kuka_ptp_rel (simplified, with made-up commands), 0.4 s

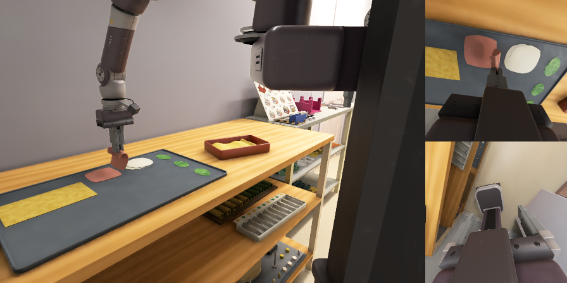R joints -11 14 36 120 0 11 10, 321 -139 1098, 0 0 -100, 0 -100 0, 94. L joints 60 72 9 71 0 28 -10, 298 598 946, 0 0 -100, 77 -64 0, 3. Torso joints 928. Base. Camera -437 267 1195, 96 5 -29, 5 -100 2

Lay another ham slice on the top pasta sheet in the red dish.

R: PTP_REL {A1 -0.07, A2 -0.08, A3 0.03, A4 0.10, A5 -0.04, A6 -0.08, A7 0.11}
L: PTP_REL {A1 -10.99, A2 -7.18, A3 4.18, A4 9.02, A5 -0.31, A6 -6.16, A7 5.87}
L: GRIP(2.5)
